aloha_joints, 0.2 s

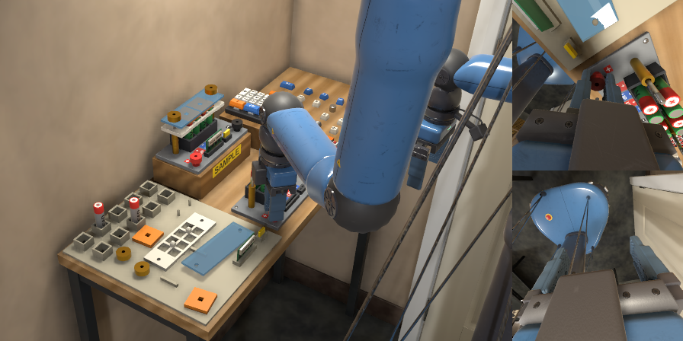R joints 1 -47 129 0 -82 -1, 151 -216 98, 0 0 -100, 0 -100 0, 94. L joints -37 -1 88 -1 -87 87, 360 9 36, 1 1 -100, 76 -65 0, 23. Torso joints 833. Base. Camera -169 864 876, 45 -67 -60, -82 -58 3
[-0.644, -0.013, 1.530, -0.013, -1.513, 1.514, 0.24, 0.010, -0.818, 2.252, 0.000, -1.433, -0.009, 1.00, 0.833, 0.000, 0.000, 0.000]

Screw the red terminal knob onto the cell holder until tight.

[-0.646, -0.012, 1.526, -0.013, -1.516, 1.045, 0.21, 0.011, -0.819, 2.252, 0.000, -1.433, -0.010, 1.00, 0.833, 0.000, 0.000, 0.000]
